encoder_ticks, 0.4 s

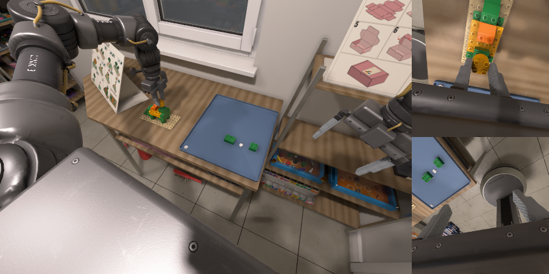R joints 134 22 -130 115 -40 31 -157, 468 -131 286, -5 21 -98, -32 -93 -18, 110. L joints 108 57 -123 83 -73 12 31, 520 521 130, 0 0 -100, 99 10 0, 30. Torso joints 717. Camera 115 38 625, 53 31 -79, 51 -86 0
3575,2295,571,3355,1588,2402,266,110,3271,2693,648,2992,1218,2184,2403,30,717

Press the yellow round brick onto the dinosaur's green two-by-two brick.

3574,2294,571,3355,1588,2402,266,110,3263,2693,649,2992,1226,2179,2405,0,717
